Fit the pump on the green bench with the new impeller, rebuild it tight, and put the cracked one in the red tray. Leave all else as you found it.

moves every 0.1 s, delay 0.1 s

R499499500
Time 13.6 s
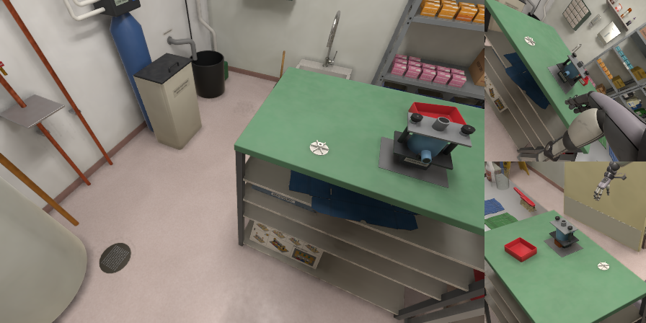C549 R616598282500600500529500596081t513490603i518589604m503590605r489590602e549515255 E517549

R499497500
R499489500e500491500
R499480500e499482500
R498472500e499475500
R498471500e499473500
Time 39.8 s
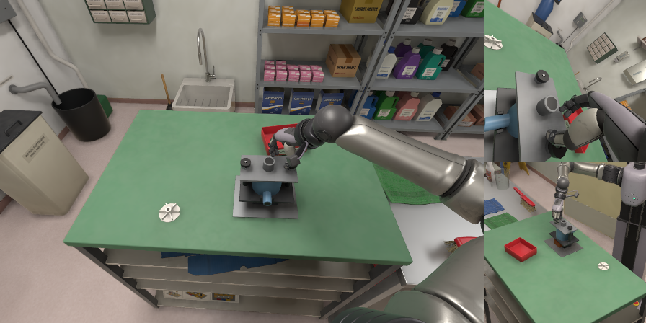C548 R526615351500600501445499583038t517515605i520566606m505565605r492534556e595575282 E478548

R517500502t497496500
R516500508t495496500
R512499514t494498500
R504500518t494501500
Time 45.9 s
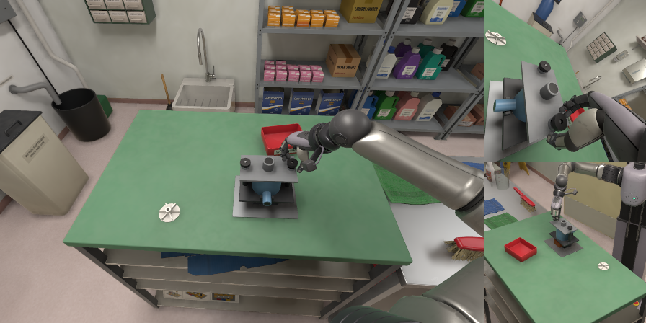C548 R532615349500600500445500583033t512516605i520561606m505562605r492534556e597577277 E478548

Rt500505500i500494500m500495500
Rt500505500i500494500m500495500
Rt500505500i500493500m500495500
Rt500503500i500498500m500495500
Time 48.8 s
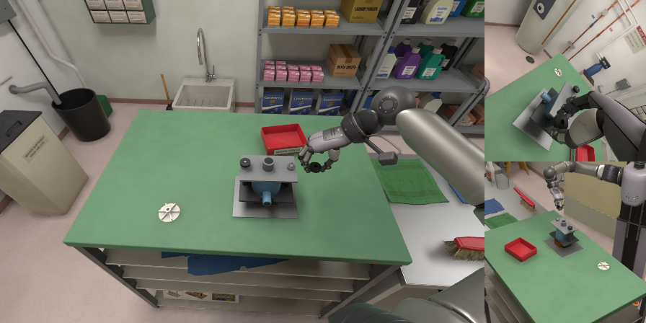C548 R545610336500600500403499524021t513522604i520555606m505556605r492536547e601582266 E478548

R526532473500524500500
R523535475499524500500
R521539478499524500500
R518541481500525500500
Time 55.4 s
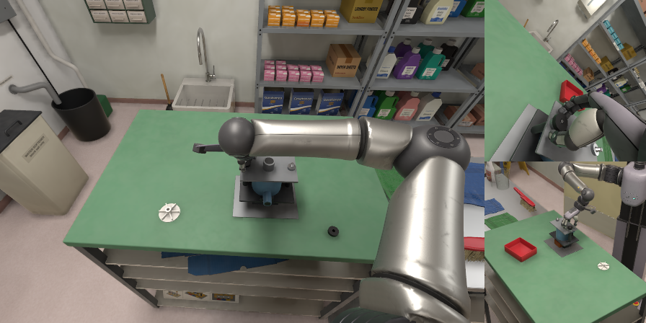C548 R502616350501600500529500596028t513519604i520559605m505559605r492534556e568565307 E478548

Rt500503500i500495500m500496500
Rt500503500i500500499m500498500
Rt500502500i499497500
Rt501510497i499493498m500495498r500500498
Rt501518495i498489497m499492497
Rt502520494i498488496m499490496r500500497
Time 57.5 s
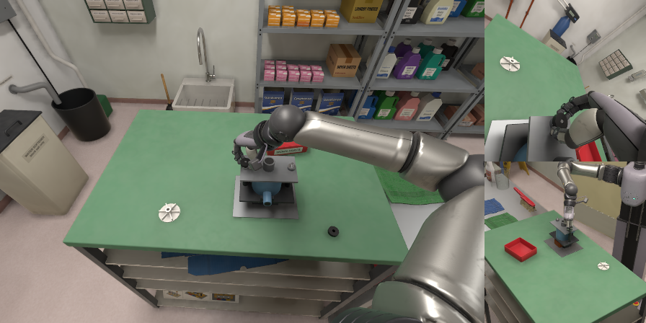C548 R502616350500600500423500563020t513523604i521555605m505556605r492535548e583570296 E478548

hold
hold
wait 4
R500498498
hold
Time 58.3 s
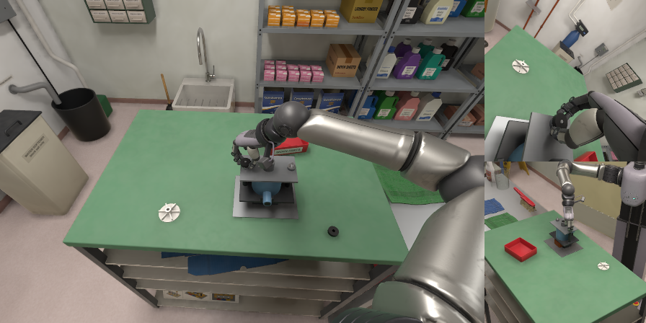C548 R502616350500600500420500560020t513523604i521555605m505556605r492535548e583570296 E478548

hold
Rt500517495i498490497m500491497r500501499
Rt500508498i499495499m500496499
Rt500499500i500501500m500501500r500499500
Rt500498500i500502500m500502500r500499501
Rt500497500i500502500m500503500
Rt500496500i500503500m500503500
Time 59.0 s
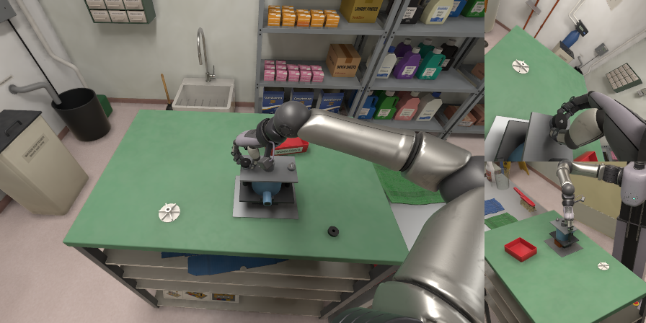C548 R502616350500600500420500560025t513521604i521558606m505559605r492535548e583570296 E478548

Rt500492500i500509499m500508499r500499503
Ri500507499m500506499r500499505
Ri499505500m500504500
Rr500500504
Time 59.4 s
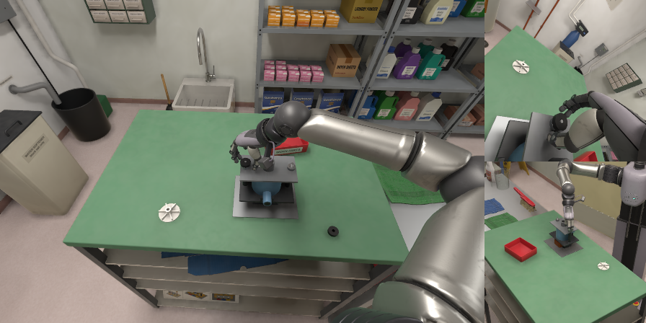C548 R502616350500600500420500560039t513514604i520565605m505565605r492534552e583570296 E478548

Rr500500503
R495499502
R490499505
R490499510r500500501
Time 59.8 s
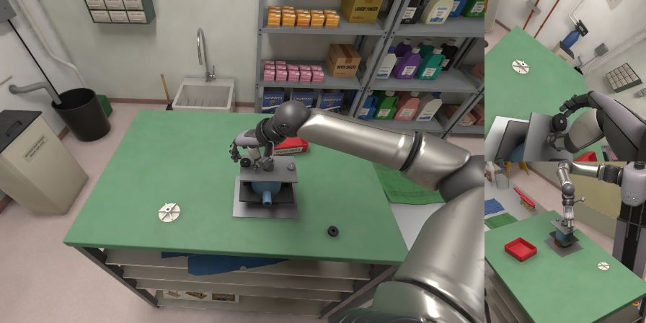C548 R500616351500600500420500560041t513513604i520566606m505566605r492534555e582569297 E478548

R495499514
R497499516
R495499517t498504500e491502508
R489499515t498506500
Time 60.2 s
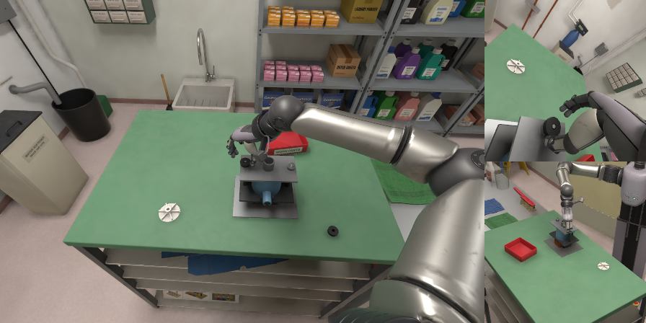C548 R499616356500600500420500560046t513507604i520566606m505566605r492534555e579569300 E478548

R483499511t499508500
R480499504t501510500
R479499496t503510500
R483499488
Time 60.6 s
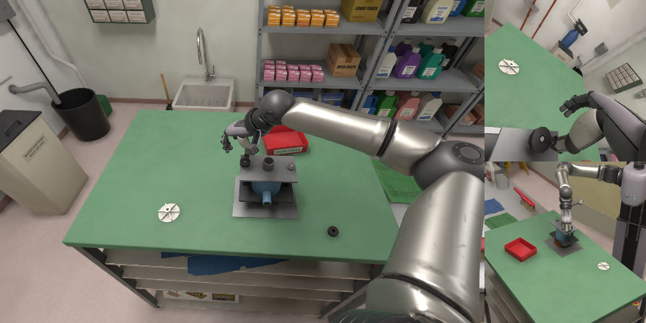C548 R493615357500600500420500559037t510516604i520566606m505566605r492534555e575568303 E478548

R488499483t505503500
R497499481t502498500
R504499482t500496500
R510499485
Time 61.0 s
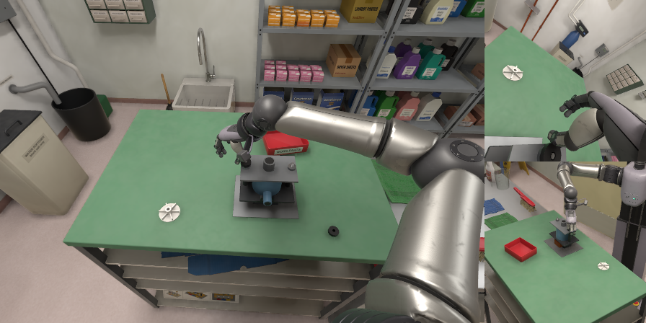C548 R492615353500600500420500560036t513517604i520566606m505566605r492534555e576568303 E478548

R514499489t499495501
R517500495
R519500502t498494501
R516500509t497494500
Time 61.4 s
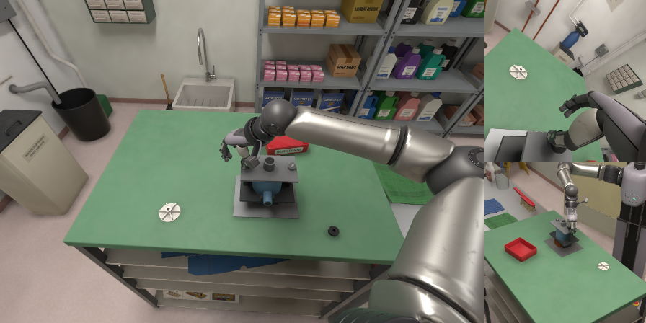C548 R497615350500600500420500560039t516514605i520566606m505566605r492534555e580569300 E478548

R511500515
R503500519t495498499
R496500519t495501499
R489499515t496503499
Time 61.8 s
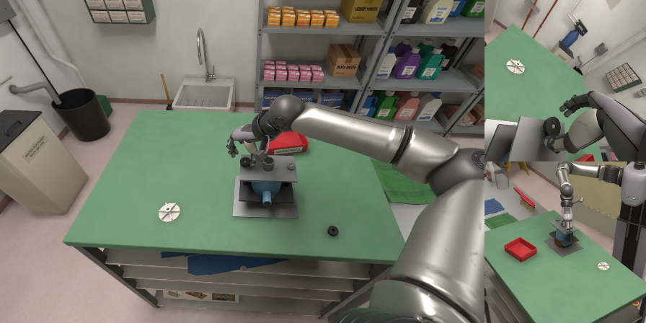C548 R499615356500600500420500560047t512506604i520566606m505566605r492534555e579569300 E478548

R483499510t497506500
R481499503t499507500
R480499496t502508500e491500507
R484499488t504507500
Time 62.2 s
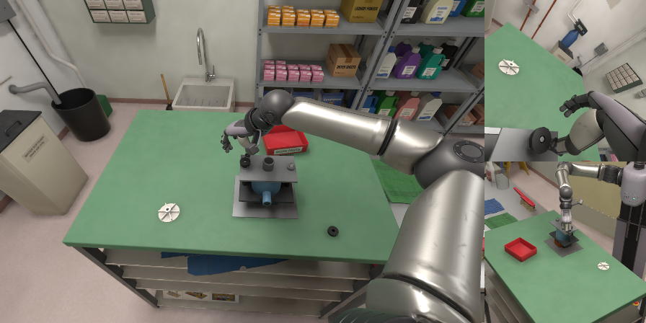C548 R494615358500600500420500559042t507511604i520566606m505566605r492534555e575568303 E478548

R488500483t506506500
R495500480t506502501
R503500480t506499501
R510499484t502497501
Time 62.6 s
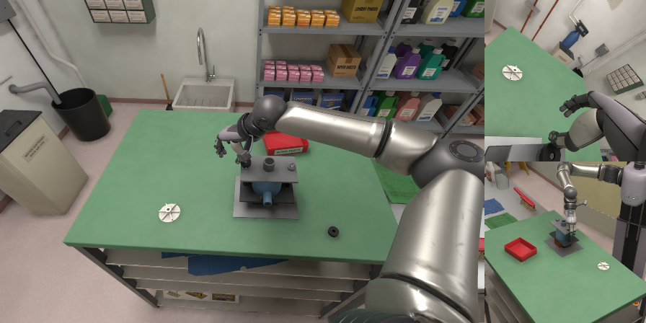C548 R492616353500600500420500559035t513518604i520566606m505566605r492534555e576568303 E478548

R515499489t501495500
R516499496t499496500
R517499502t498495500
R514499505t497495500
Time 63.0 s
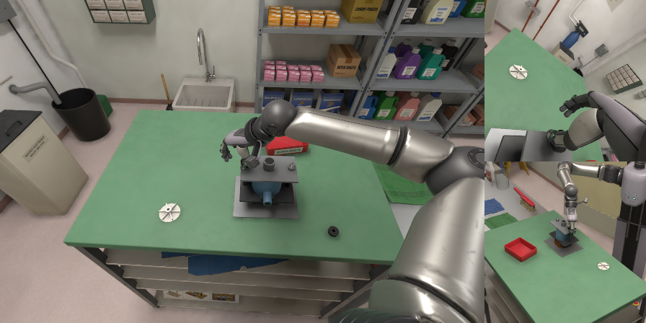C548 R498615351500600500420500560039t517514604i520566606m505566605r492534555e580569300 E478548

Rt495495500
Rt493497500
R500500501
Rt495501500
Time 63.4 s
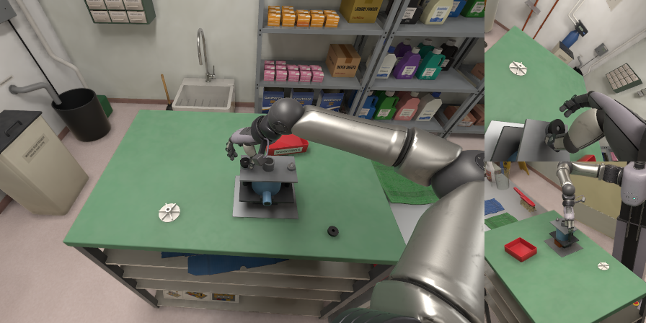C548 R499615352500600500420500560044t513509605i520566606m505566605r492534555e581569299 E478548

hold
Rt498503500
Rt499504500
R499500500t500504500
R498500500
Rt501504499
R498500500t501505499
Rt502506499
hold
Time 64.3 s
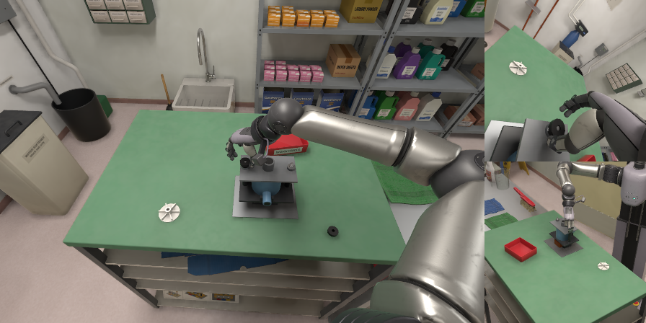C548 R499616352500600500420500560042t511511604i520566606m505566605r492534555e581569299 E478548

Rt502506500
R499499502t502506500
R500499507t502507500
R500499513t502507500
R496500517t501508500
R491500518
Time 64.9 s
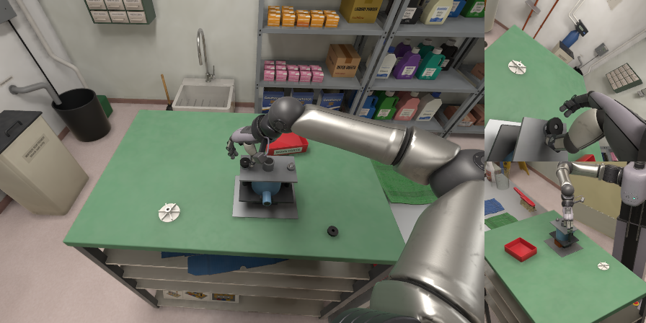C548 R500616354500600500420500560044t514509605i520566606m505566605r492534555e579569300 E478548

R485500514t500511499
R480500508t502512499
R479499499t503509499
R481499492
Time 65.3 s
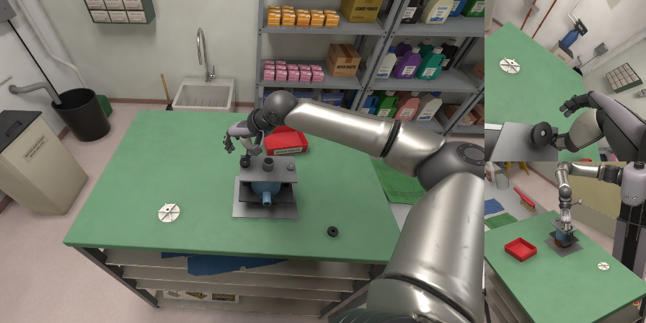C548 R495616358500600500420500559036t511518604i520566606m505566605r492534555e575568303 E478548

R487498486t501498500e499502501
R493499483t500494501
R500499481t499493501
R506499483
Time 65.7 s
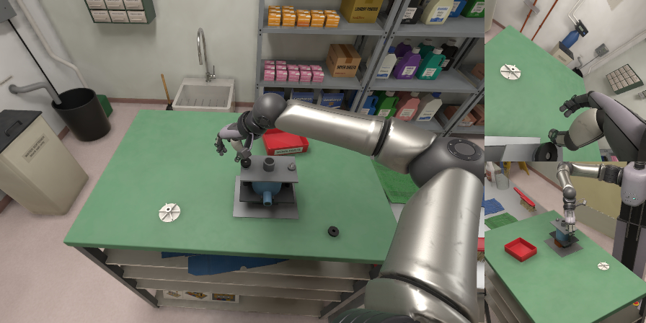C548 R492615354500600500420500560036t513517604i520566606m505566605r492534555e575568303 E478548

R512499486t499495500
R517499492
R519499500t498495500
R517500506t497495500
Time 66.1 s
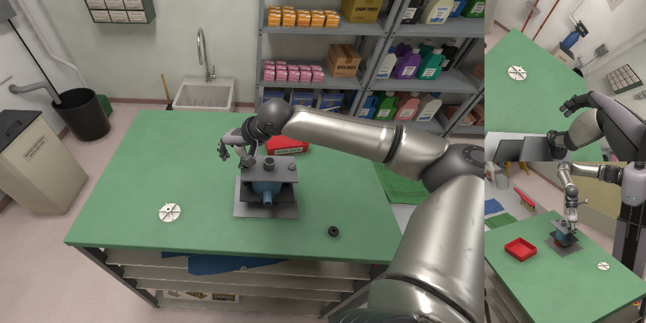C548 R496615350500600500420500560039t516515604i520566606m505566605r492534555e580569300 E478548

R513500513t496495500
R507500517t494497500
R499500519t494500500
R492499518t495503500
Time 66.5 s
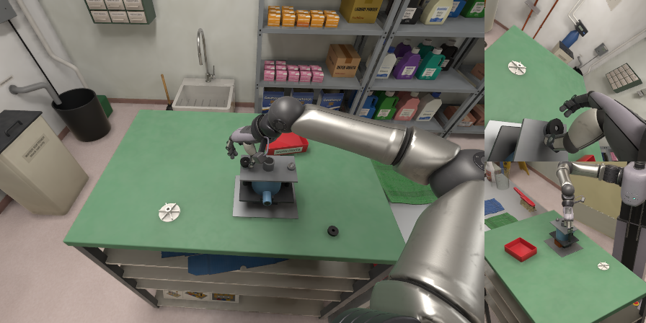C548 R499615354500600500420500560046t514507605i520566606m505566605r492534555e580569300 E478548

R486499513t496505500
R482499507t498507500
R481499499t501507500
R482499492t502506500
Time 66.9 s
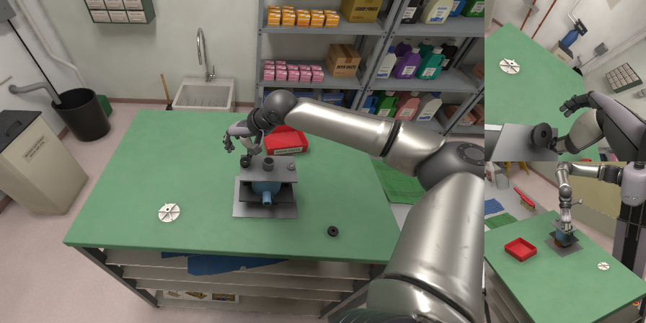C548 R495615358500600500420500560043t507510604i520566606m505566605r492534555e575568303 E478548

R487499486t504505500
R492500482t506503500
R500500480t506500500
R507499482t504499500
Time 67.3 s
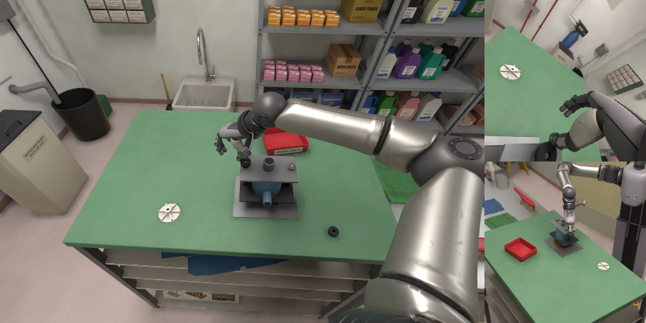C548 R492615354500600500420500559036t511518604i520566606m505566605r492534555e575567303 E478548

R513499486t503496500
R516499492t501496500
R517500500t499494500
R516499506t498495500
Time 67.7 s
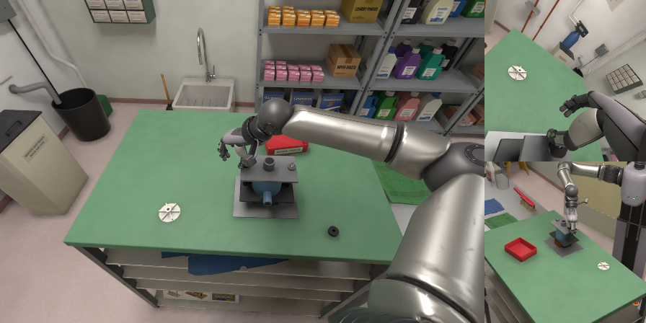C548 R496615350500600500420500560037t516516604i520566606m505566605r492534555e580568300 E478548

R512499513t496495500
R508499517t493497500
R500500520t492500500e492501507
R492500518t493503500e490502509
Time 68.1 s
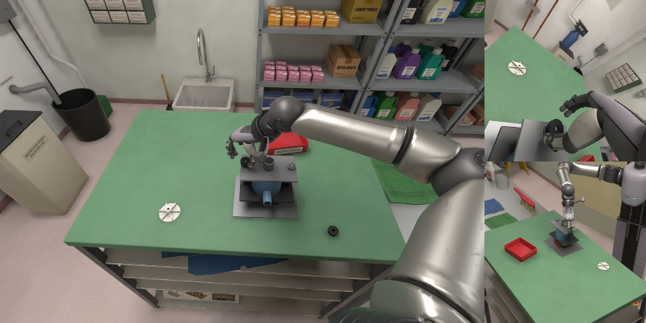C548 R500615354500600500420500560046t515508604i520566606m505566605r492534555e580568300 E478548

R485499513t495505500
R481499507t498506500
R480499499t500507500
R482499492t502505500
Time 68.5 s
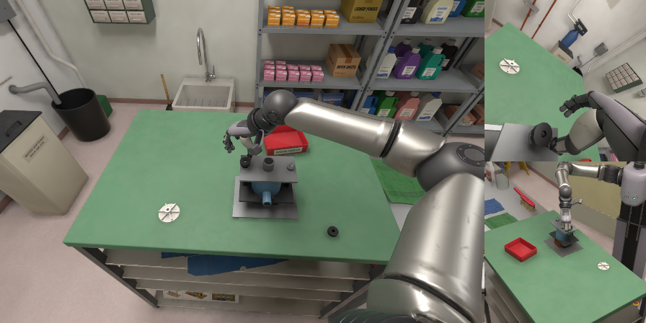C548 R495615358500600500420500560043t508511604i520566606m505566605r492534555e575568303 E478548

R487499486t504505501
R492499482t506503501
R499500480t506500501
R507499482t505498500
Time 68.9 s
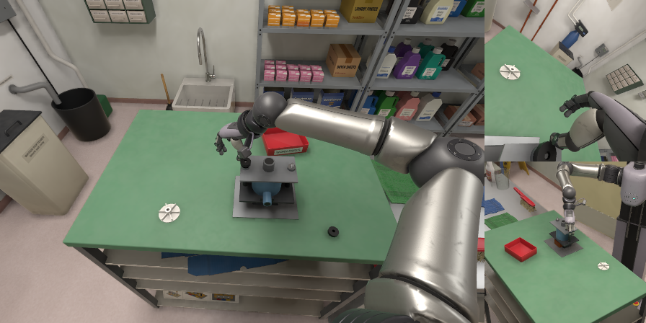C548 R492615354500600500420500559036t511517605i520566606m505566605r492534555e575568303 E478548

R513499486
R516499492t501497500
R517500500t498495500
R516500504t497495500
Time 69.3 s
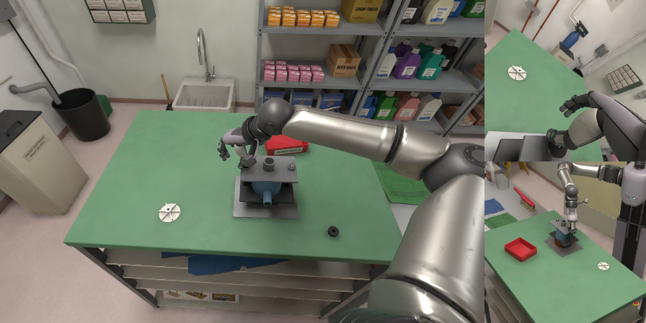C548 R496615350500600500420500560037t517516604i520566606m505566605r492534555e580568300 E478548

R511499505t495495500
R506499504t493496500
Rt493498500
Rt494500500
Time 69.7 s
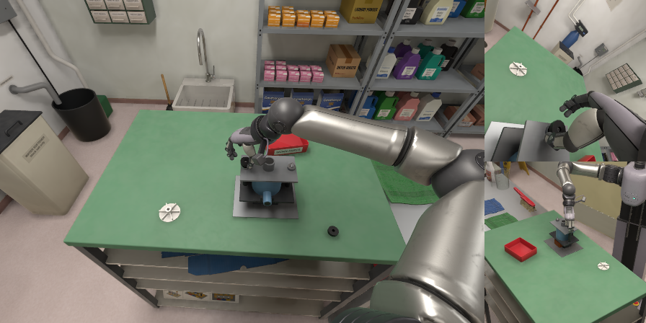C548 R499615352500600500420500560043t515510605i520566606m505566605r492534555e581569299 E478548

hold
Rt496503500
Rt497504499
hold
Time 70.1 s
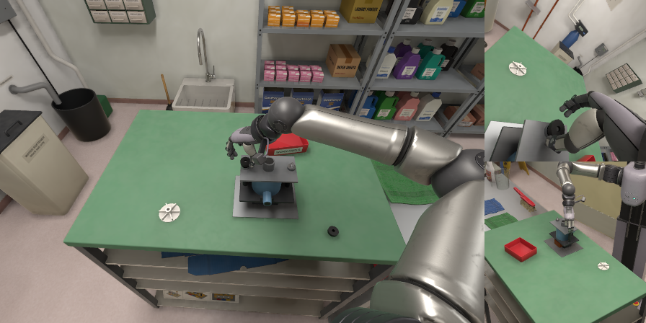C548 R499615352500600500420500560044t512510605i520566606m505566605r492534555e581569299 E478548

Rt498504499
Rt498505500
R499500501
R500500506t499506500
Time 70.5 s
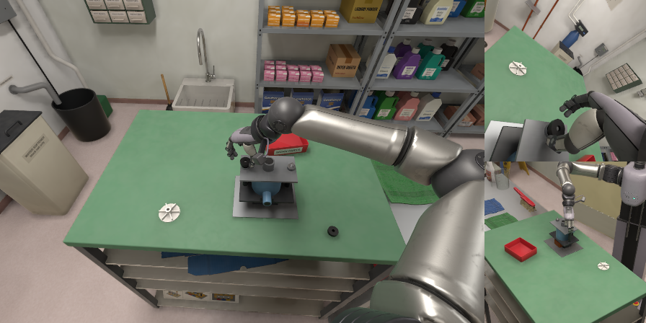C548 R499615352500600500420500560043t511510605i520566606m505566605r492534555e581569299 E478548

R501500513
R498500517t499507499
R493500518
R486500514t500507499
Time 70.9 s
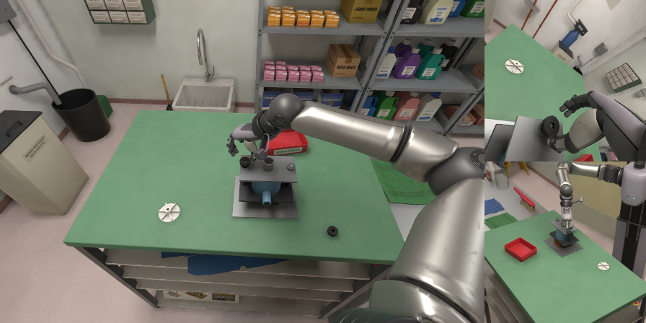C548 R499615356500600500420500560039t509514604i520566606m505566605r492534555e578568300 E478548

R482499507t502504500
R481499499t503502500
R483499493t502497501
R487499488t501496501
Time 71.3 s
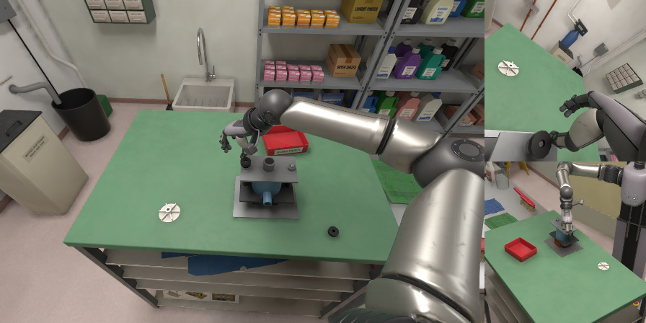C548 R493615358500600500420500560036t512517604i520566606m505566605r492534555e575567304 E478548

R491499484e502503499
R498499481t501496500
R505499482
R512500486t500496500
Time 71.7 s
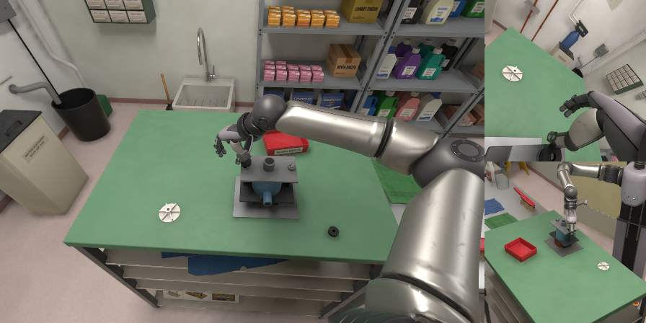C548 R492615352500600500420500560039t514515604i520566606m505566605r492534555e576568303 E478548

R516499491
R518500498t498497500
R516500505
R512500512
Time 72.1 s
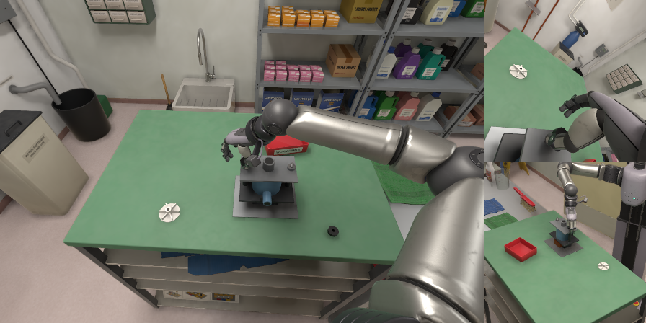C548 R498615351500600500420500560044t514510605i520566606m505566605r492534555e580569299 E478548

R507499516t498502500
R500499517t498504500
R493499516t499505500
R486500512t500505500
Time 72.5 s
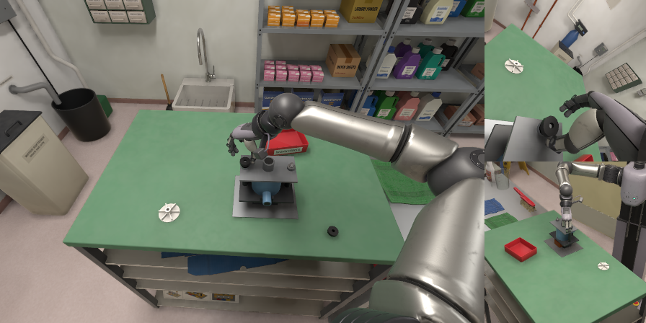C548 R499615356500600500420500560043t510510605i520566606m505566605r492534555e579568300 E478548

R483500507
R481500500t502504500
R482499493t503502500
R487499487
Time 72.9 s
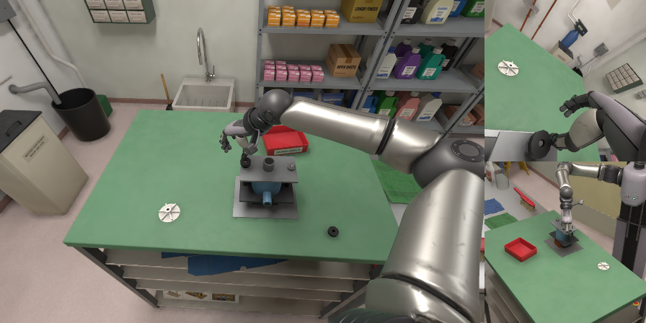C548 R493615358500600500420500560038t511515604i520566606m505566605r492534555e575567303 E478548

R492499483t502499500
R499499481t502499500
R505499482t501497500
R511499486
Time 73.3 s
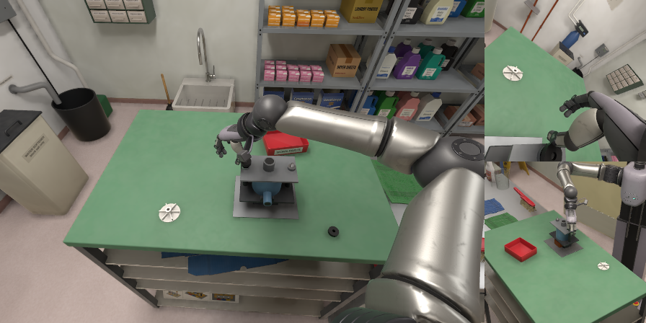C548 R492615352500600500420500560038t514516604i520566606m505566605r492534555e576567302 E478548

R516499491t499497500
R522500495t499497500
R525501497t498498500
R519501499
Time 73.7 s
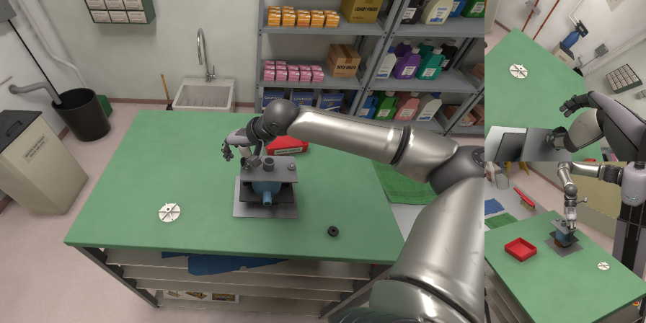C548 R499615350500600500420500560041t514512604i520566606m505566605r492534555e582568298 E478548

hold
Rt499501500
hold
hold
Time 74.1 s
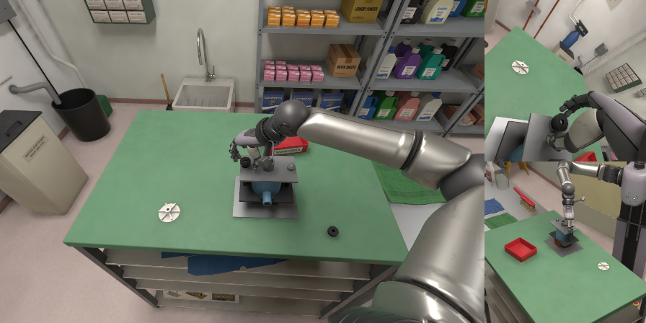C548 R501616350500600500420500560040t513513604i520566606m505566605r492534555e583569297 E478548

hold
R500499500t500505500i500494500m500495500
hold
R500500500t500505500i500494500m500495500
R500500500t500504500i500494500m500495500
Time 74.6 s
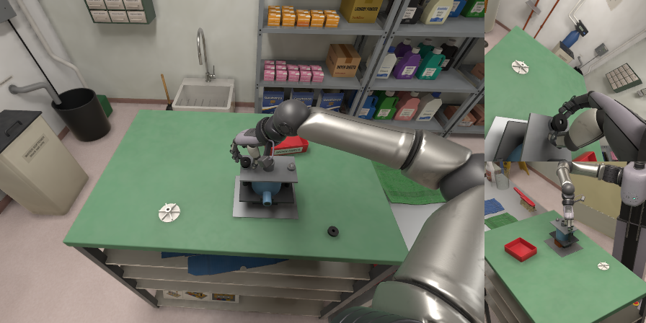C548 R501615350500600500420500560031t513517604i520560606m505561605r492534555e583569297 E478548

Rt500504500i500494500m500495500
Rt500504500i500494500m500495500
Rt500504500i500499500m500495500
Rt500499500m500495500
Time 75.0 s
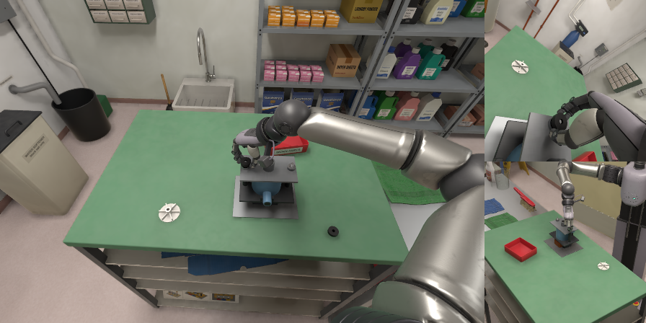C548 R502616350500600500420500560023t513520605i520556606m505556606r492534555e583569297 E478548

R499499499500492500500t500505499i499495499m500498499
R499499499500476500500t501510498i499492498m500497498r500500498e498505503
R500499499500462500500
R500498499500455500500t501510497m500496498r500500497
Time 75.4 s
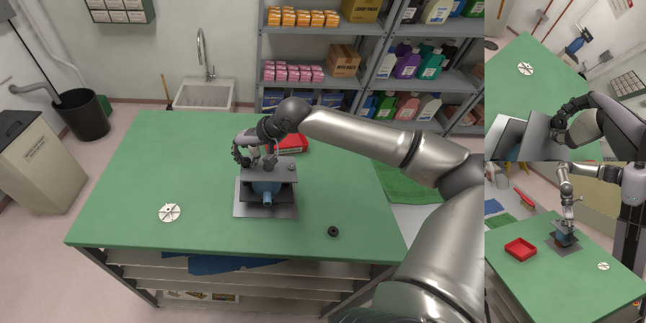C548 R502616350500600500409500541022t513521605i520555606m505555605r492534554e582570298 E478548

R500498500501452500500t501511497i499492498m500495498
R499497499501452500500t500511497i499491498m500494498r500500498
R499497499501451500500t500512497i499490497m500493498r500500498
R499497499500451500500r500500498e469502521
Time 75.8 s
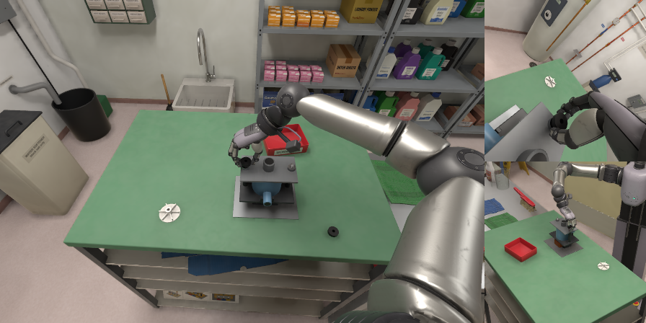C548 R502615350500600500401500487021t512522604i521555606m505555605r492534551e576570303 E478548

R499498500500460501500r500500498
R500498500500475501500t502513497r500500498
hold
R500499499r500501498
